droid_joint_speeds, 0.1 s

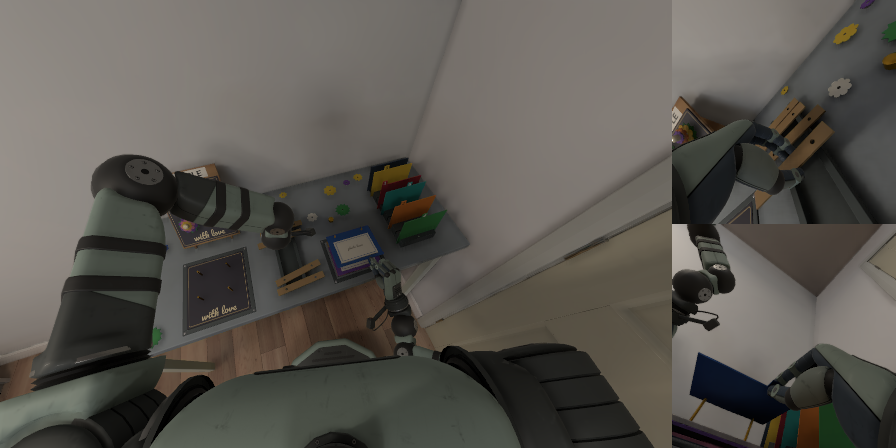R joints -7 31 119 88 -72 -42 -122, 379 -137 70, 89 45 -6, 17 -20 97, 0, tips 13 32 104, 14 42 105, 6 38 53, -8 36 47. L joints 102 10 45 104 60 32 24, 500 127 40, 0 0 -100, -93 -36 0, 18, tips 13 -23 104, 20 -53 105, 6 -53 105, -9 -34 53. Torso joints 765. Base. Head -6 57. Camera 123 -8 685, 53 -5 -84, -10 -99 0

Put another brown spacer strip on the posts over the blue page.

[0.00, 0.01, 0.00, 0.01, 0.00, 0.01, 0.00, 1.00, 0.000, 0.000, 0.000, 0.000, 0.000, 0.000, 0.000, 0.000, 0.000, 0.000, 0.000, 0.000, 0.11, 0.03, 0.03, 0.09, 0.05, -0.07, 0.03, 0.96, 0.000, 0.000, 0.000, 0.000, 0.000, 0.000, 0.000, 0.000, 0.000, 0.000, 0.000, 0.000, -0.001, 0.000, 0.000, 0.00, 0.00, 0.00]
